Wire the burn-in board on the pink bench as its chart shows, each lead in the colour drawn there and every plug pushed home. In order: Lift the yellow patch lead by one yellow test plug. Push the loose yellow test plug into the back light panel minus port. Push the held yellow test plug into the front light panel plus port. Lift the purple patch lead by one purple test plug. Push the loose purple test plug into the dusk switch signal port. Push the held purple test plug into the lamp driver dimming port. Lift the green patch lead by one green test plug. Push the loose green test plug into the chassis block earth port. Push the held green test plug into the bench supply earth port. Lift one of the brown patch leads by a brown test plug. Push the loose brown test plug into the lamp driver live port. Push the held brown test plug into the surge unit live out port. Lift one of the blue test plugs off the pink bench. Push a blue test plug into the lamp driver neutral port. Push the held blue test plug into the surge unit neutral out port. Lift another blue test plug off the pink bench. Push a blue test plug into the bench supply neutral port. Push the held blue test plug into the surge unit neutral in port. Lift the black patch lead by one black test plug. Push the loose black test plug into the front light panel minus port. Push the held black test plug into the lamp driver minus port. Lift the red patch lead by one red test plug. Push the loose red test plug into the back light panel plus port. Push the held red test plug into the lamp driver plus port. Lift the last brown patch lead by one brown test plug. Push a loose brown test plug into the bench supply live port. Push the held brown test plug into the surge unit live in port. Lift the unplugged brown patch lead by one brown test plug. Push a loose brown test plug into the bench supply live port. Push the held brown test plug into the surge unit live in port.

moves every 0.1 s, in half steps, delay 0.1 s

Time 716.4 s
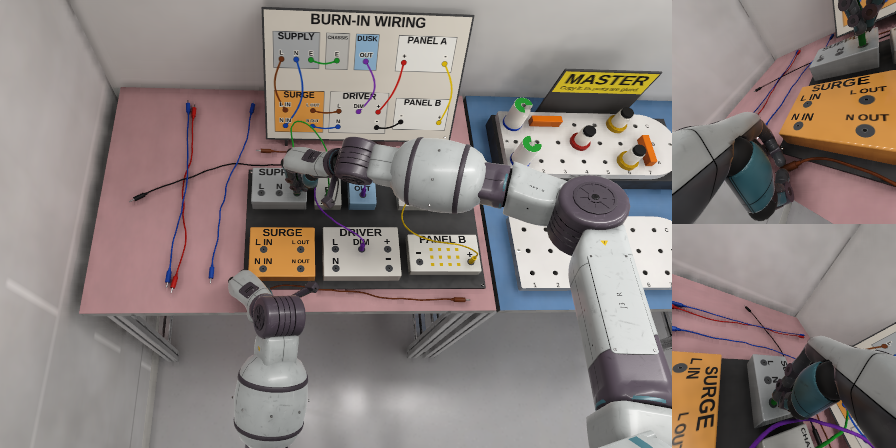C565 R501779402494600504418492557000t519553652i532555652m507561654e628698346 L475800334500600500573500432000t525456633i527430635m509444579e486792211

R498534506t503509497i500501500m501496498
R497522508t504508497 Li501505497
R497514508t505510497m500496498 Lt500495498i501506496
Rt504512497i500502501 Lt500497499i501505497
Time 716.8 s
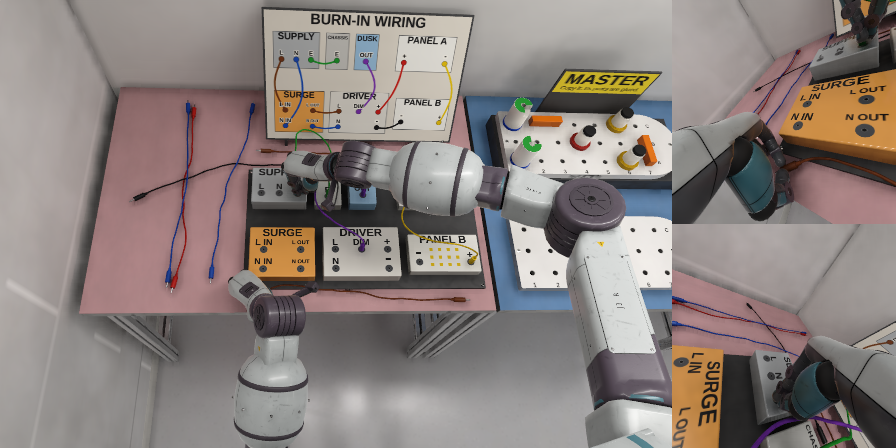C565 R501783402494600504418493557000t519551652i532554652m509561654e628700345 L475801334500600500573500432000t525456633i527430635m509444579e486793211

Rt504510497m500497498
R497504508t504501499i502510503m500505500
R497502508t504489500i503522503m501514501
R497498508t504486501i503526503m500512501
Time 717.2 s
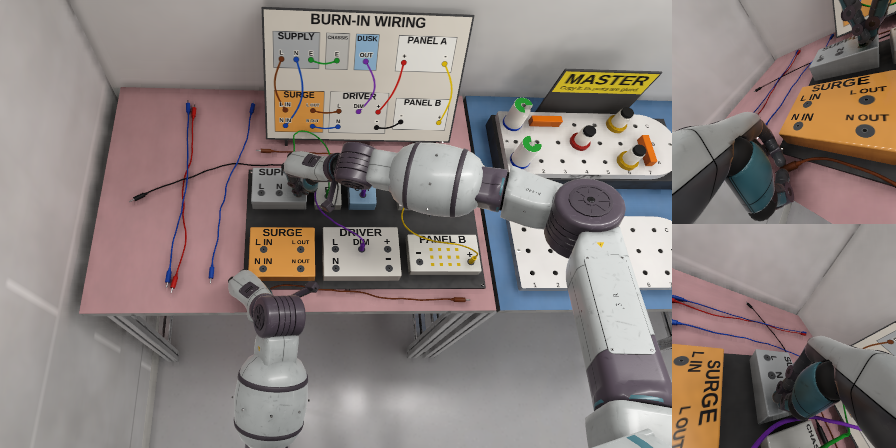C565 R501784402494600504418493557000t517551652i531553652m509562653e628700345 L475801334500600500573500432000t524456633i527430635m509444579e486793211

R497498508t505487501i503523502m500512500
R494496511t504492501i504530506m500514501
R491498512503500499500i503530506m500512500
R494500511508502496500i502530505m500509500
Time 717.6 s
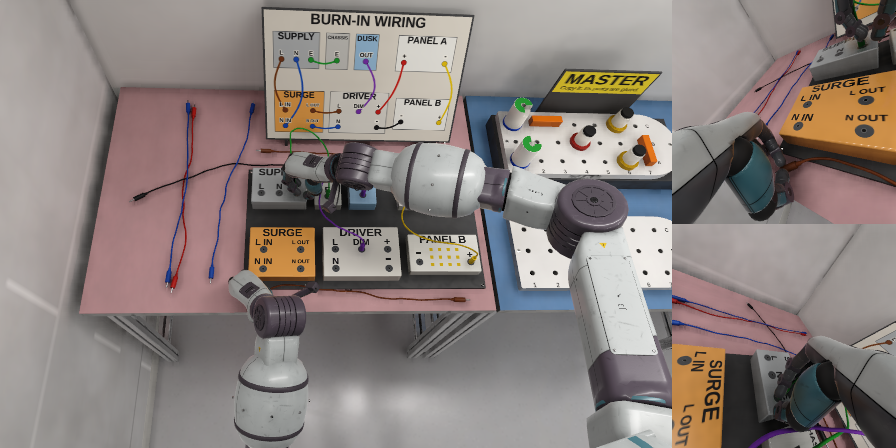C565 R501783401494600504418493557014t521537653i532564649m509578654e629700345 L475800334500600500573500432000t524456633i527430635m509444579e486793211

R497502501512502496500i500506501m500499500
R501494496514502497500i499494501m500495501
R501494496511502498500i499490500e502496501
R499498497507500498500m500497500
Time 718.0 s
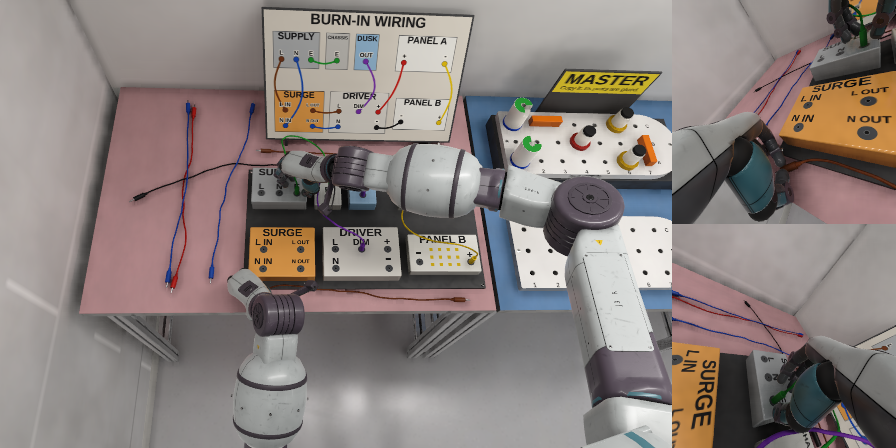C565 R501782403496599511418490557029t522535653i534587655m509583655e628700346 L474801335500600500573500432000t524456633i527430635m509444579e485793211

hold
hold
hold
hold
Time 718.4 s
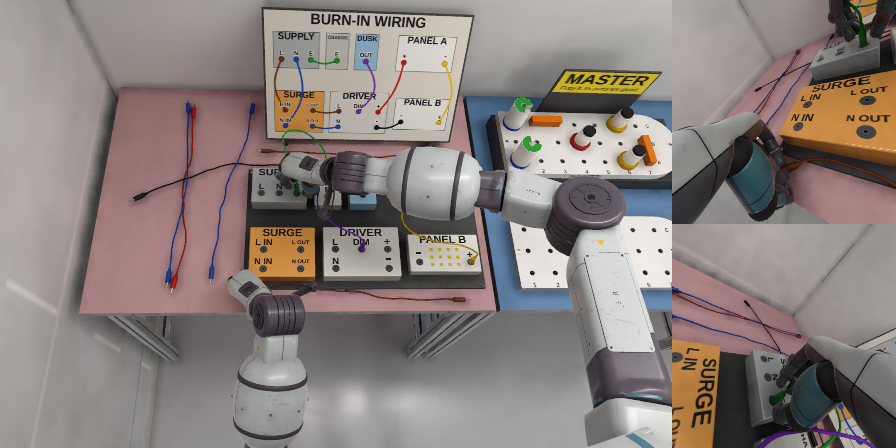C565 R500782403497599515418489557025t522535653i533581654m509580655e628699346 L474801335500600500573500432000t524456633i527430635m509444579e486793211

hold
R497502497508502490500
R494504493518502479500
R490506488527502467500
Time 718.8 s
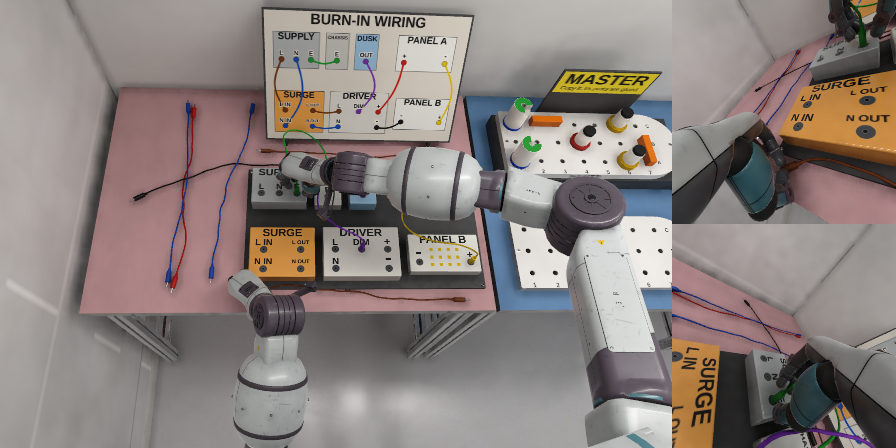C565 R501782403499599516418490557025t522535653i533580654m509580655e628699346 L475801335500600500573500432000t524456633i527430635m509444579e486793211

R490508488530502464500
R490506488527502467500
R494506493522502474500t500501500i500499500m500498500e450486503
R497502497513502483500t500505500i500496500m500495500e470488502
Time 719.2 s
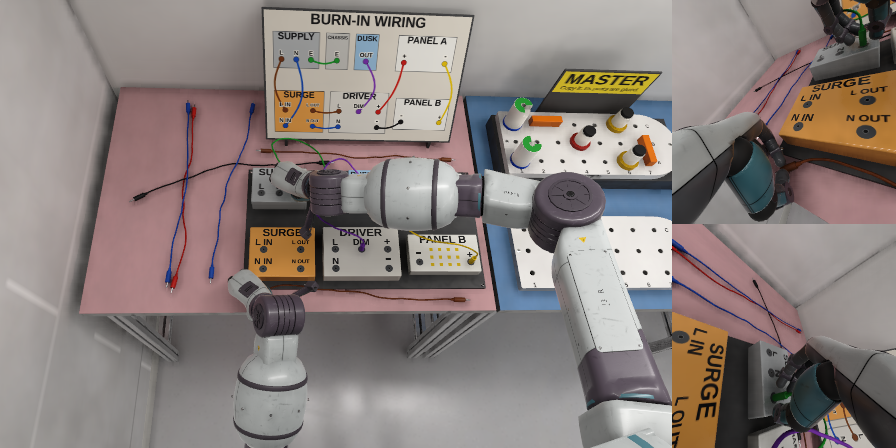C565 R500783401520592534418497557025t522535653i533580654m509580655e618698347 L474801335500600500573500432000t524456633i527430635m509444579e486793211

Rm500495500
R502502501501500498500t500505500i500496500m500495500
R500500500t500505500i500496500m500495500 Lt500496498
Rt500505500i500496500m500495500 Lt500497499
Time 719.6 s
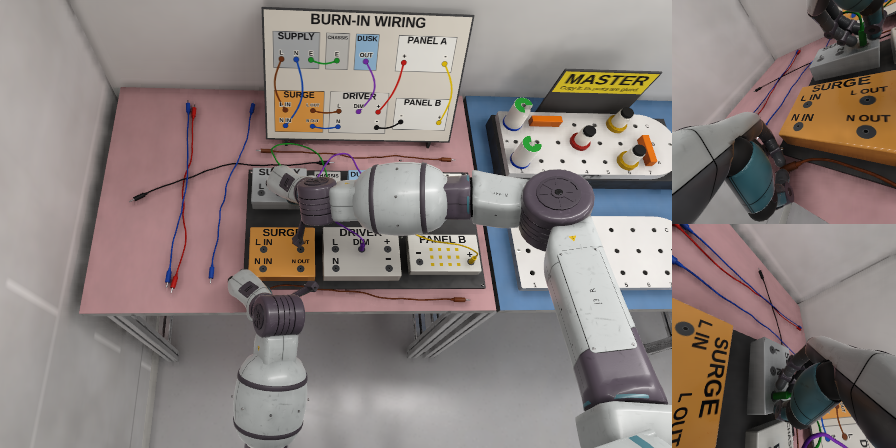C565 R500783401527588539418500557015t522540653i533576654m509575655e614697347 L475801335500600500573500432000t524456633i527430635m509444579e486793211

Rt500505500i500495500m500494500
Rt500505500i500495500m500494500
Rt499500500i500495500m500494500
Rt500505498i500497499m500497498
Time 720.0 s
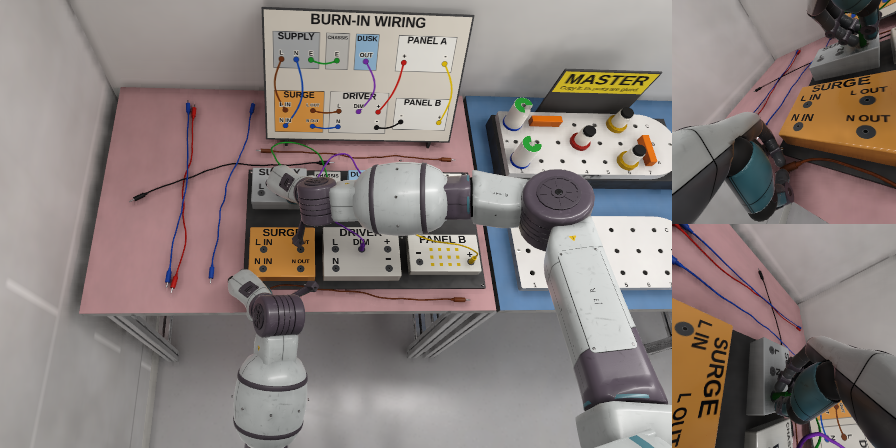C565 R500783401527588539418500557004t522545654i533572655m509568655e614696347 L475801335500600500573500432000t524456633i527430635m509444579e486793211

Rt501516495i499493497m500493496
Rt502524492i498489496m499490494
Rt502525491i497488496m499489495
Rm499490495
